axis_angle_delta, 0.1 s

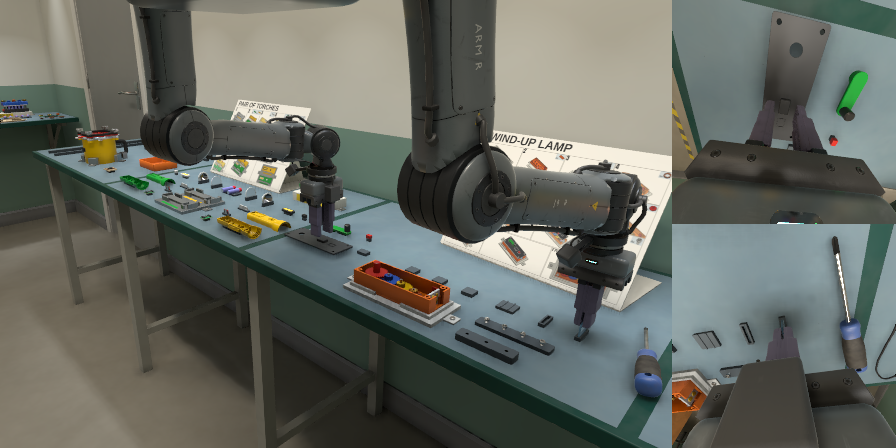R 420 -319 837, 0 0 -100, 0 -100 0, 2. L 388 270 845, 0 0 -100, 100 0 0, 28. Base. Camera -362 -514 1245, 67 66 -34, 70 -71 0

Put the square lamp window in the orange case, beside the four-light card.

right position: 0.0 0.0 0.0; gripper: 0.0
left position: 0.0 0.0 0.0
